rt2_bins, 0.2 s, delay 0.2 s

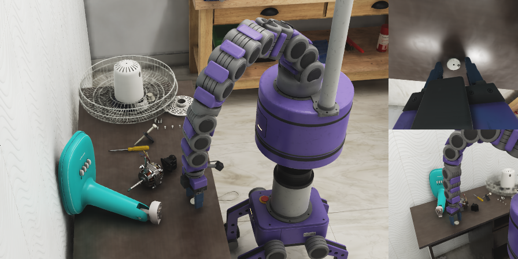R 444 267 22, 0 0 -100, 33 -95 0, 56. Base. Camera 625 1702 1500, -10 -77 -63, -99 12 0

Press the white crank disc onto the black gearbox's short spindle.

0 128 128 127 128 128 103 104 128 128 128
